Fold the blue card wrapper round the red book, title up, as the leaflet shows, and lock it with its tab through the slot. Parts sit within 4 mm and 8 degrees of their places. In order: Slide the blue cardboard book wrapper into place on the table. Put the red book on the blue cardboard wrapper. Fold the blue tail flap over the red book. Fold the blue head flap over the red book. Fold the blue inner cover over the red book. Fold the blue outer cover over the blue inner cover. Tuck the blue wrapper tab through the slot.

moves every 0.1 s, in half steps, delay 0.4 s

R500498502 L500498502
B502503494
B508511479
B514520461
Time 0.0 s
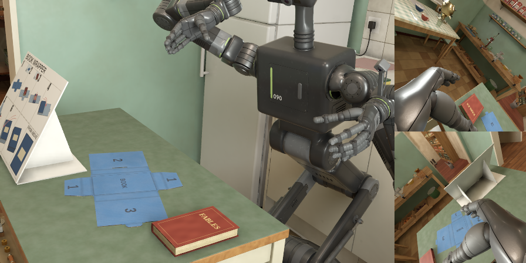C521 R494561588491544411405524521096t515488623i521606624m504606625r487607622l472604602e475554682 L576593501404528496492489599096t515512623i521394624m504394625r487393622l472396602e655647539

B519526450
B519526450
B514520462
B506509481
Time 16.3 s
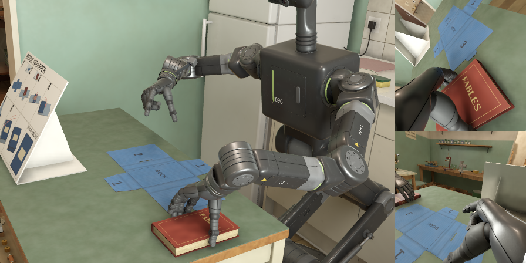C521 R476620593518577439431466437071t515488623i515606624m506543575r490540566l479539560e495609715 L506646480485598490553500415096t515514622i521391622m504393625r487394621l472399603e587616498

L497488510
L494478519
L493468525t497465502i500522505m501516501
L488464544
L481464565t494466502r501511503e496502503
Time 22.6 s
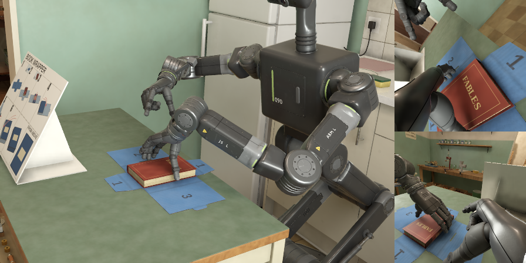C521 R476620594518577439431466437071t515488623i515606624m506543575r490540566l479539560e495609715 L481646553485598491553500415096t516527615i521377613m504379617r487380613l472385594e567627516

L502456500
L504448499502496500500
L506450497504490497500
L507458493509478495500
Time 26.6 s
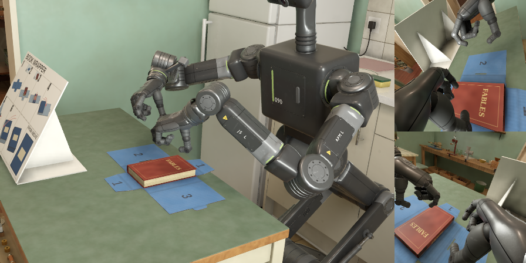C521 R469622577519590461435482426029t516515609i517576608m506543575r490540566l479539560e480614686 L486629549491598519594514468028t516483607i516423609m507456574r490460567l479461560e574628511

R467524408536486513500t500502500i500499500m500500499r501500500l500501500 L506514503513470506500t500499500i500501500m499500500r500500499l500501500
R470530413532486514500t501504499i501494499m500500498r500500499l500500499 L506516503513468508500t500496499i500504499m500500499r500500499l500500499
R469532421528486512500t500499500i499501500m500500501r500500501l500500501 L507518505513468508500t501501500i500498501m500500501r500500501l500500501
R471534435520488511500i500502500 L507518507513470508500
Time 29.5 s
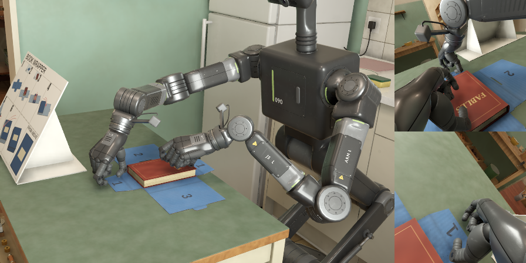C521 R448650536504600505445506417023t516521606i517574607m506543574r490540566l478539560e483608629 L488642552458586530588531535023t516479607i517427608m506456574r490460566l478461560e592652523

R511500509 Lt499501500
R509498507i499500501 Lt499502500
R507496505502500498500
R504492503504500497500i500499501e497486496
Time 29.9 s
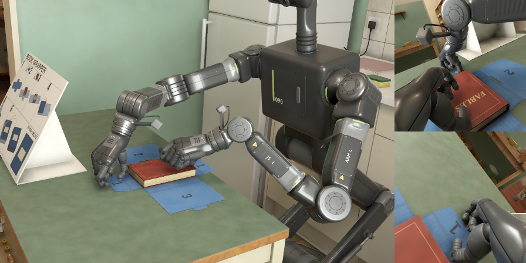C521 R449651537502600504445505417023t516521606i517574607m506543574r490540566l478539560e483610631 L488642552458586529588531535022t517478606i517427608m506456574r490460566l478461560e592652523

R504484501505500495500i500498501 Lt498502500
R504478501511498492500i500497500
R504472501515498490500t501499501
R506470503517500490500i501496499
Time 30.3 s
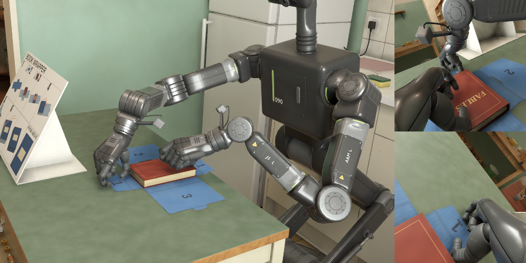C521 R450651538503600505445506417023t516521606i516575608m506543574r490540566l478539560e482609632 L488642552459586529589531535023t518479606i517427608m506456574r490460566l478461560e592652523

R509470505515500492500
R513470506 Lt498502501
R515472508504500497500i501495498
R516472512i501494498
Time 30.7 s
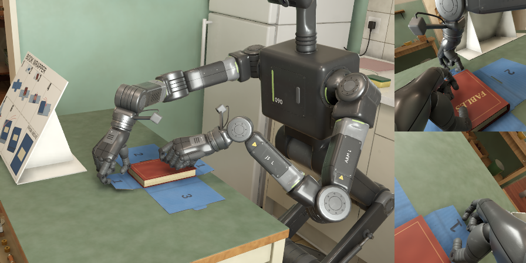C521 R451647538509599513445516418024t517520607i516576609m506543574r490540566l478539560e483604626 L488642552459586529589530535023t517480606i517427608m506456574r490460566l478461560e592652523

R518474512t500500499
R518476514
R520478511
R518480512 Lt497501500
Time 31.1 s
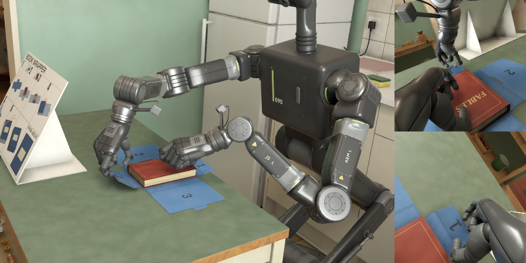C521 R453641540511598517446521419024t517520607i516574608m506543574r490540566l478539560e483601625 L488642552459586529589531535024t517480606i517427608m506456574r490460566l478461560e592652523

R515484510i500499499
R511488509
Ri500501500
hold
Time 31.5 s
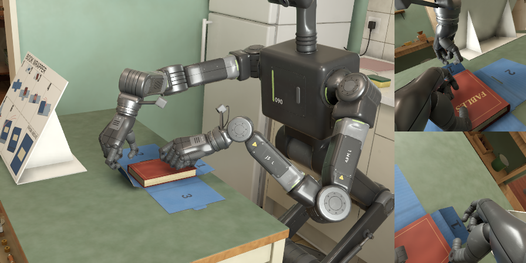C521 R456638542511598517446521419022t517520606i517571607m506543574r490540566l478539560e482600628 L488642552459586529589531535023t517480606i517427608m506456574r490460566l478461560e592652523

hold
Ri500501500
hold
R502500498
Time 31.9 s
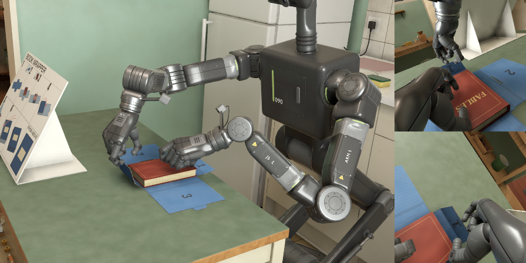C521 R457636543512598517446521419022t517520606i517572607m506543574r490540566l478539560e481600629 L488642552459586529589531535023t517480606i517427608m506456574r490460566l478461560e592652523

Lt497501500
Ri500500501
hold
Lt498501500
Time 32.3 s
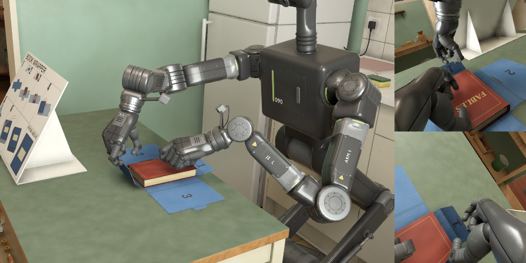C521 R457636542512598517446521419023t517520606i517573607m506543574r490540566l478539560e481600629 L488642552459586529589530535023t517480606i517427608m506456574r490460566l478461560e592652523

R502498502
hold
R509494507
R518490514
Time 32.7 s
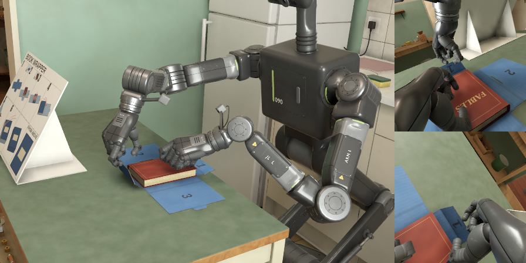C521 R457637542512598517446521419023t517520606i516574608m506543574r490540566l478539560e481600629 L488642553459586529589531535023t517480606i517427608m506456574r490460566l478461560e592652523

R527488519 Lt499501500
R529488520
R529492520
R527494521500496500500i500499499
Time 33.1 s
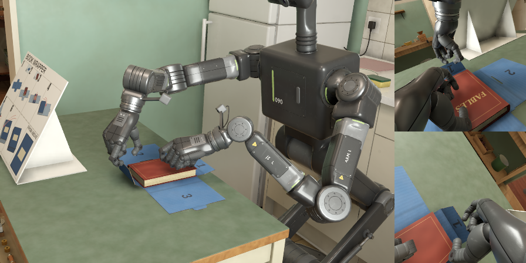C521 R459636543512598517446521419023t517520606i516574608m506543574r490540566l478539560e481600630 L488642552459586529589530535023t517480606i517427608m506456574r490460566l478461560e592652523

R525500523500492500500
R521502523500488500500
R519506524500486500500 Lt499501500
R517508524500482500500
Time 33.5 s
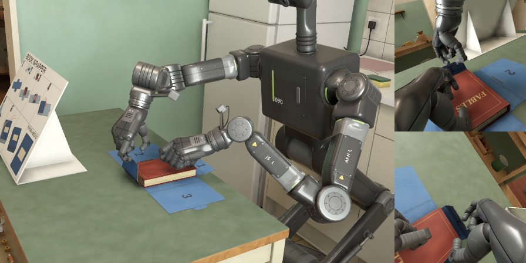C521 R464634547511598517446521418023t517520606i516574608m506543574r490540566l478539560e479602634 L488642552459586529589531535023t517480606i517427608m506456574r490460566l478461560e592652523

R511512525500476500500e492506527
R508514527500472498500
R504518528502470498500
R502520528500468500500
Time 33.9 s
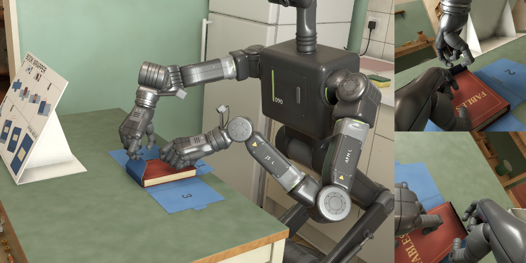C521 R468636551509598518454520413023t517520606i517573607m506543574r490540566l478539560e478604639 L488642552459586529589531535023t517480606i517427608m506456574r490460566l478461560e592652523

R497520525500468500500i500500501
R493518523500468500500
R492516517500472500500 Lt499501500
R494514513500478500500
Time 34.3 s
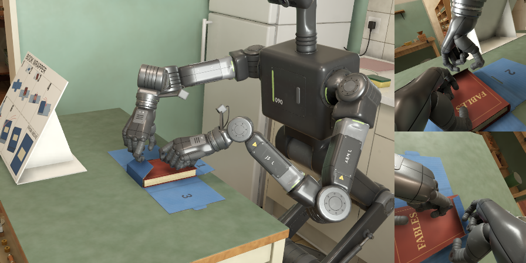C521 R469639556506598520472521406023t517520606i517573607m506543574r490540566l478539560e477606645 L488642552459586529589531535023t518480606i517427608m506456574r490460566l478461560e592652523

R497508506500488500500
L500506502t500501501
hold
Lt500502501
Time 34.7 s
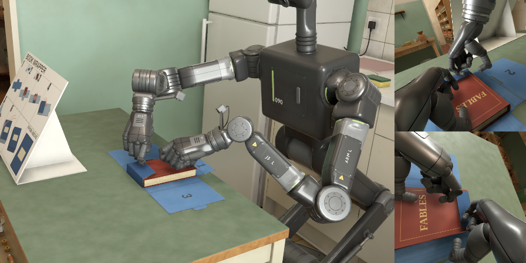C521 R467643560502598520491520403023t517520606i517573608m506543574r490540566l478539560e477608648 L488642552459586529589531535023t517480606i517427608m506456574r490460566l478461560e592652523

R500498502
Ri499500500
L501506504500498500500
hold
R500498502
hold
Lt499502500
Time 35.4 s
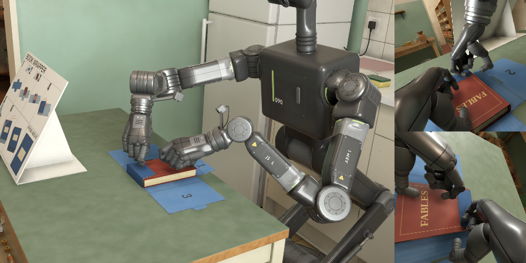C521 R467643560501598520493520402023t517520606i516573608m506543574r490540566l478539560e477608648 L488642552459586529589531535024t518481607i517427608m506456574r490460566l478461560e592652523

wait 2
L514498512494500499500
Ri500500499 L527490521487500494500t500502500
L541484533481500491500
L548484540478502487500
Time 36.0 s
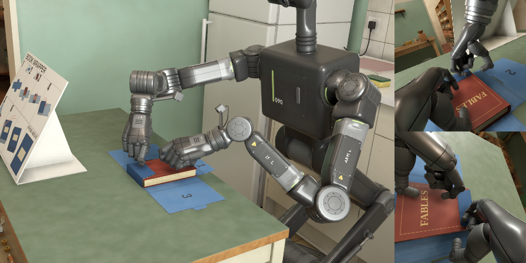C521 R467643560501598520493520402023t517520606i516573608m506543574r490540566l478539560e477608649 L488642552459586529589530535024t517481607i517427608m506456574r490460566l478461560e591652523

Ri499501500 L557494549478504483500t499498500
L560504553477506479500
R502500502 L560514555478506475500t499497500
Ri499500501 L553516551478508475500
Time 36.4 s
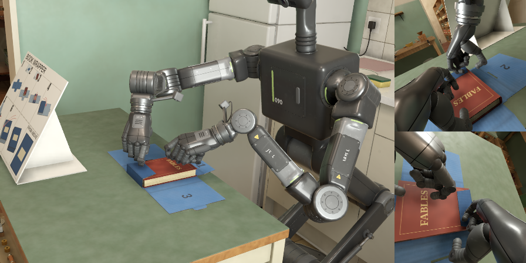C521 R467643560501598520493520402023t517520606i517573607m506543574r490540566l478539560e477608649 L495641557465591520591528532026t517483607i517427608m506456574r490460566l478461560e589651523

L542522541483508476500t500499500
L528528529485508480500
L516530516490506483500e490494501
L512528511492504487500
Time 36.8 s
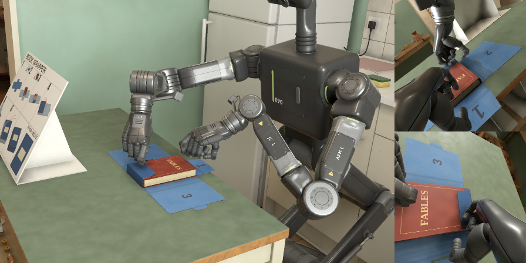C521 R467643560501598520493520402023t517520606i516574607m506543574r490540566l478539560e477608649 L507643567479598507595518525023t516480607i517427608m506456574r490460566l478461560e583650525

L507518505
hold
L502500502500500498500
hold
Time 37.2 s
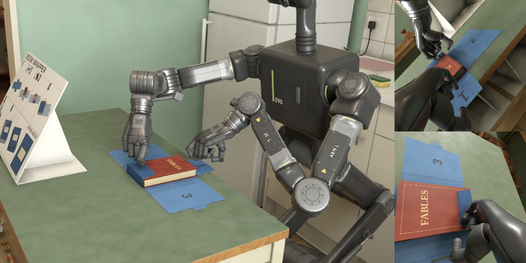C521 R467643560501598520493520402023t517520606i516574608m506543574r490540566l478539560e477608649 L511649570491600499598509520023t516479607i517427608m506456574r490460566l478461560e581649526

hold
hold
L500502498
R500500500 L500506498
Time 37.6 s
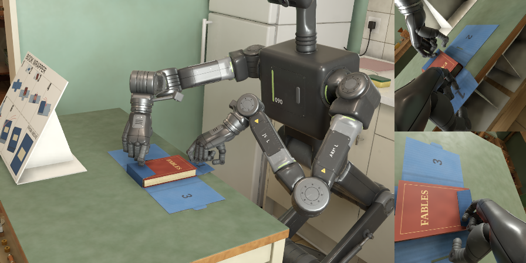C521 R467643560501598520493520402023t517520606i516574608m506543574r490540566l478539560e477608649 L511650571493600498598507519023t516479607i517427608m506456574r490460566l478461560e580649527

R500502500 L499510496502500498500
R500504500 L499510496
L495508495502500498500
L493506495500500498500i499499501
L491504493
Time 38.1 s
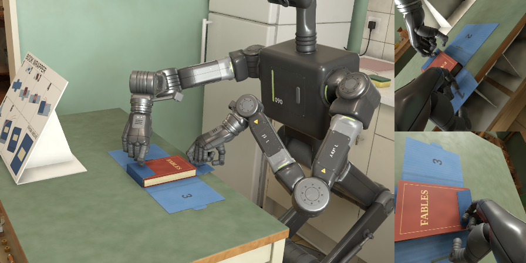C521 R467643560501598520493520402023t517520606i516573608m506543574r490540566l478539560e477608649 L511651570493600499598507519023t516479607i517427608m506456574r490460566l478461560e581649527

L491502491
L493500493i499495503
R502502502 L495498495
L497490496498500502500i499495503
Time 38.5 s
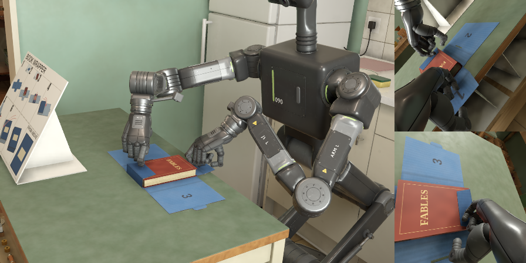C521 R467644560501598520493520402023t517520606i516573607m506543574r490540566l478539560e477609649 L510652570494600499598506519022t516479607i517430606m506456574r490460566l478461560e581649527

L497482496499500506500i499495502
R502502500502498500500 L497476496498500512500t499499499
L497472496496500519500
L496472497497500523500i500502499
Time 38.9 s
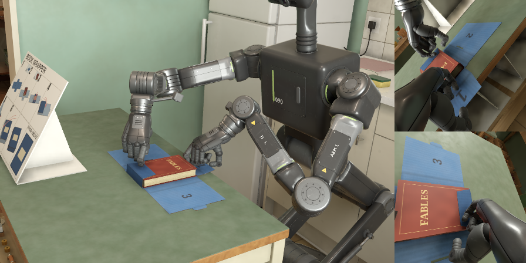C521 R467644560501598520492520402023t517520606i516573607m506543574r490540566l478539560e477609649 L509651569494600499598506519024t517480607i517427608m506456574r490460566l478461560e581649526

L495472495499500522500
Ri499501501 L491470493503500520500
L489468491504502518500t499497499i500501499
L489470491506502515500
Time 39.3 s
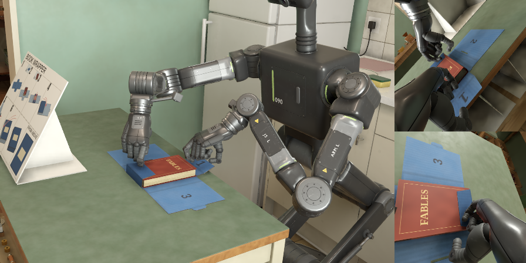C521 R466644560501598520493520402023t517520606i517573607m506543574r490540566l478539560e477609648 L508647569483599497597517518026t517481607i516424609m506456574r490460566l478461560e582649525

L487472490506502515500i500501500
L487474490506502515500t499497499
L484476488506502515500
Ri499502501 L484478488506502511500
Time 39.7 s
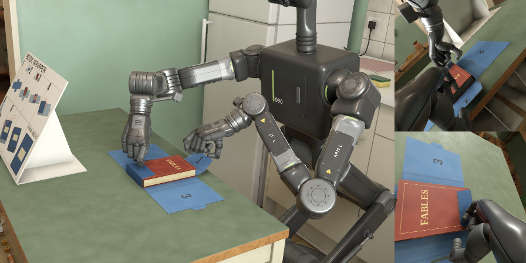C521 R466644560501598520493520402023t517520606i516573607m506543574r490540566l478539560e477609648 L506641568472596500594527518025t517481606i516426607m506456574r490460566l478461560e584649524

L485482490503502508500t500498501
L491488493503502504500
Lt500499501
hold
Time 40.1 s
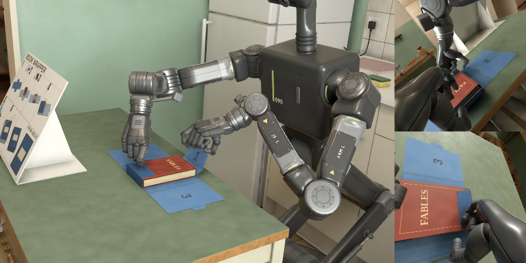C521 R466644560501598520493520402023t517520606i517573607m506543574r490540566l478539560e477609648 L503637566464593505592535518022t516479605i516427608m506456574r490460566l478461560e586649522

hold
R503502506t499498500i499505501 L489492493503502504500t500502500i500498500
R503500508t499497500i499506501 L478486487505502505500t498509504i499493503
Ri499506501 L471480482507502505500t495516512i498487511e494486487
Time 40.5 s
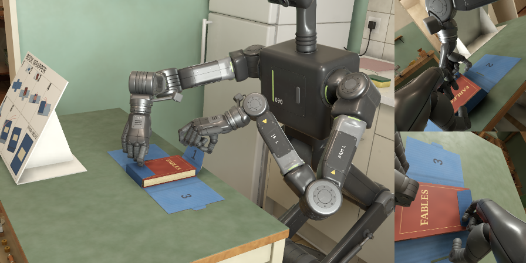C521 R466644560501598520493520402023t517520606i517573607m506543574r490540566l478539560e477609648 L501635565462592506592536518022t516478606i516427608m506456574r490460566l478461560e586648522

R503502504 L473478481508504503500t495520516i499485517
L475478479510504503500t497520512i500483513
L477484477510502503500t499519503i501486505
L476488475510498503500t502514499i501490500
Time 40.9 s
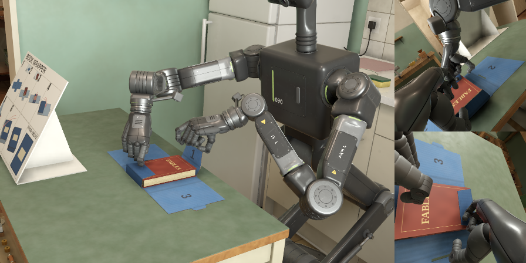C521 R467643561501598520493520402027t516518606i516576607m506543574r490540566l478539560e477609649 L498633563460591509591538518034t515487612i515419613m506456574r490460566l478461560e585647521

L478492475512496502500t502507499i500492499
L480494472514494502500t504502500
L482500474518492502500t504499500
L482502472518490502500t503498500
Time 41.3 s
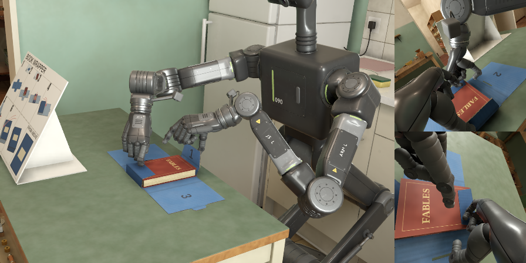C521 R467643561501598520493520402027t516518606i516577607m506543574r490540566l478539560e477609649 L492630559459590516591538519069t513512622i515399625m506456574r490460566l478461560e584645519

L484506474518488500500t502497501
L484510472518488500500t502496501
Ri499502501 L484514474520488497500t501495502
L485518476522490497500t501494502
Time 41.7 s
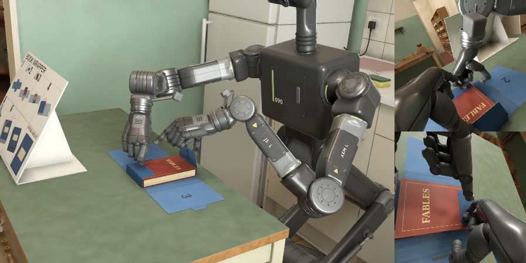C521 R467643561501598520493520402027t516518606i516577607m506543574r490540566l478539560e477609649 L488630554458587524589535528073t518515622i515396624m506456574r490460566l478461560e585646519

L487520482520490495500t500494502
L490522485517492494500t500494501
L492520489515492492500
L495518491513494492500
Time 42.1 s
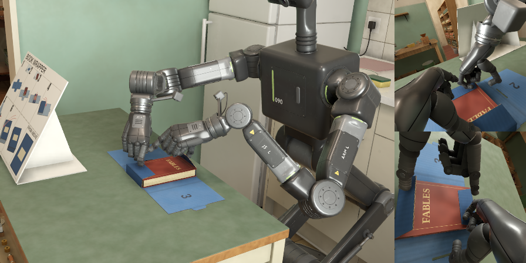C521 R467643561501598520493520402028t516518606i516577607m506543574r490540566l478539560e477609649 L485633549457584532587529539072t521513622i515396624m506456574r490460566l478461560e586647521

Ri499501502 L495516493511494490500t499499500
L495516493513496488500
L495516493514496486500
L495516495516496484500
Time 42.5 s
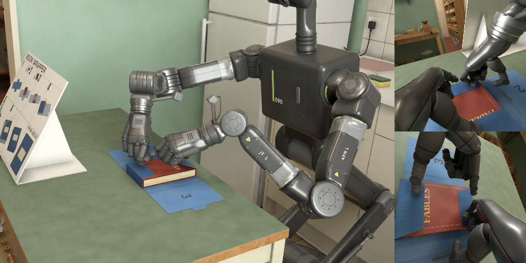C521 R466643561501598520493520402027t516518606i516577607m506543574r490540566l478539560e477609649 L483637547460583539586520546067t522509623i515396624m506456574r490460566l478461560e586649522

R502502502 L497512496512496484500t497499500
R503500504500500500500 L500506498509496489500t497499500
R501494506496500501500i499502500 L502504500t496499500
R498482516486498500500 L502500500t496499500
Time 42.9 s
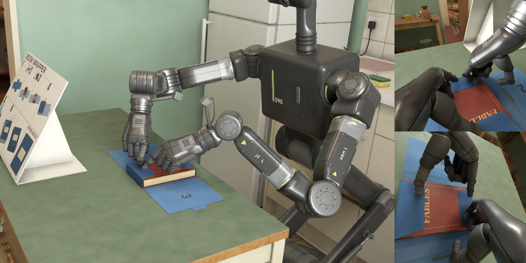C521 R467643561501598520493520402027t516518606i516576608m506543574r490540566l478539560e477609649 L482640546466582546586507550068t522509623i515396624m506456574r490460566l478461560e584648523

R493470525478496501500i500500499 L502500500500500500500t496499500i500498499
R489474536476494501500i500499499 Lt496499500
R488484542478492501500 Li499497499
R483500557482490500500i500499500 Lt496500500
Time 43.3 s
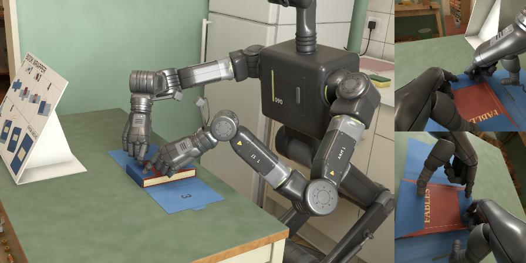C521 R466642562501599516494516402028t516518606i516578609m506543574r490540566l478539560e476609652 L482641545470582549585501552068t520509623i516396624m506456574r490460566l478461560e582647523

R479506571486486500500i500499500
R473512586488486500500 Li499498499
R472512591490484499500 Lt496499500
R474514580492486499500e514498573 Lt496499500
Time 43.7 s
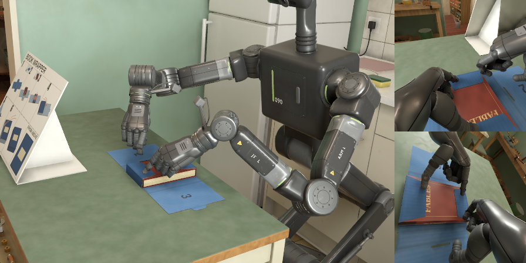C521 R464639569500600501499501400028t516518606i516577608m506543574r490540566l478539560e476612665 L482641545470582549585500552068t519508623i516395624m506456574r490460566l478461560e582647523

R477516568496488499500e514498557 L502502500t496499500
R480522549498490498500 L502502500
R483526537500492498500 Lt495499499
R487528526500494500500
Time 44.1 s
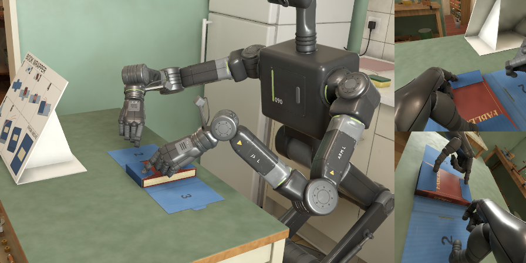C521 R458642586500600494509494401027t516518606i516576608m506543574r490540566l478539560e479614682 L482641545470582549585500552068t518508623i515394624m506456574r490460566l478461560e582647523

R492524517 Lt495499500
R497514510
hold
R502498500 Lt495499500
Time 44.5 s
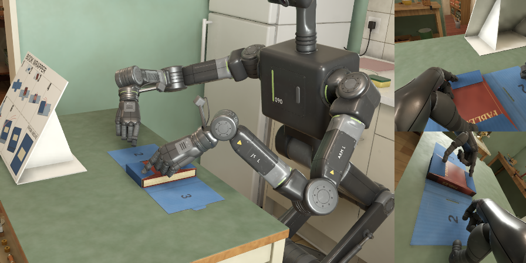C521 R455647594501600493514492401027t516518606i516576608m506543574r490540566l478539560e481615688 L482641546470582549585500552068t517509622i515394624m506456574r490460566l478461560e582647523

R502498498502498500500
hold
R502498500500500500500
Lt494499500
